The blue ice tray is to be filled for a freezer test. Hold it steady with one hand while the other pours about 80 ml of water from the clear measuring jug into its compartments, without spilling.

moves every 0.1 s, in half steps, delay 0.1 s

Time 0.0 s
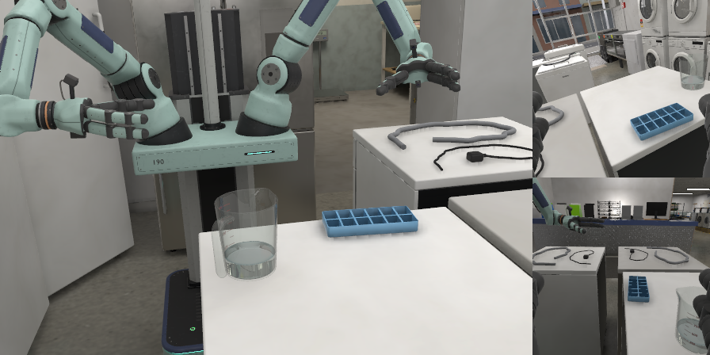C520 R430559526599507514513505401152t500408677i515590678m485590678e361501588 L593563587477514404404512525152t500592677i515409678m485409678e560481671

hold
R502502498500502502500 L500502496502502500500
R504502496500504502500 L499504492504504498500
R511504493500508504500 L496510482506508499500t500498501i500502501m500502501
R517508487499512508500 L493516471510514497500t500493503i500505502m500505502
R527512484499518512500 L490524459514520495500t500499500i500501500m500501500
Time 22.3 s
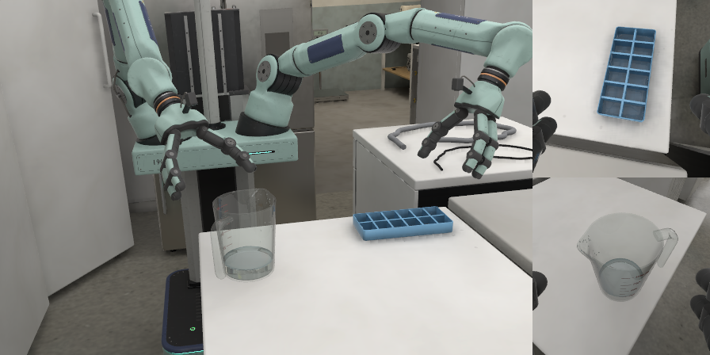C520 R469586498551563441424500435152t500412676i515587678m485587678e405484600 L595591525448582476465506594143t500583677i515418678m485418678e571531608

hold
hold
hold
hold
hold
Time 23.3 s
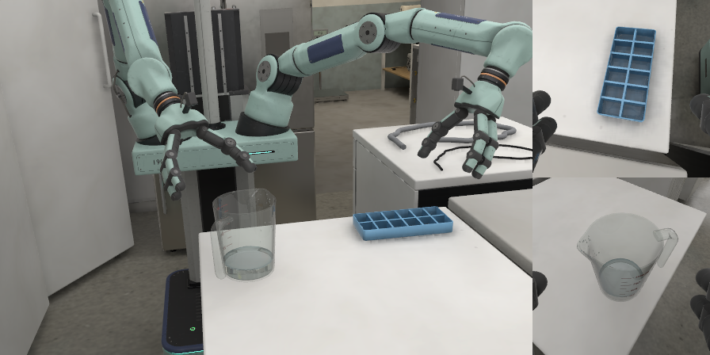C520 R469586498551563441424500435152t500412676i515587678m485587678e405484600 L595591525448582476466506594143t500583677i515418678m485418678e571531608

hold
hold
hold
hold
hold
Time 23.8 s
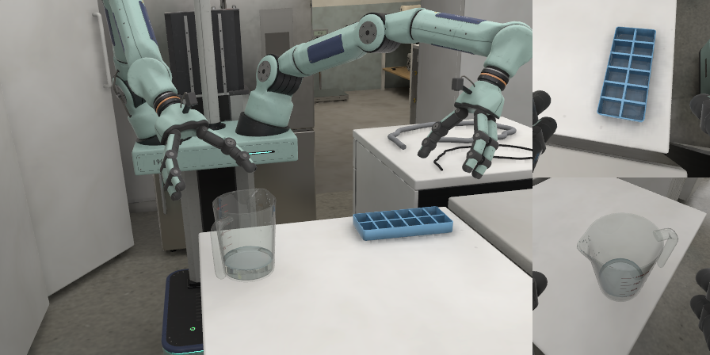C520 R469586498551563441424500435152t500412676i515587678m485587678e405484600 L595591525448582476466506594143t500583677i515418678m485418678e571531608

done
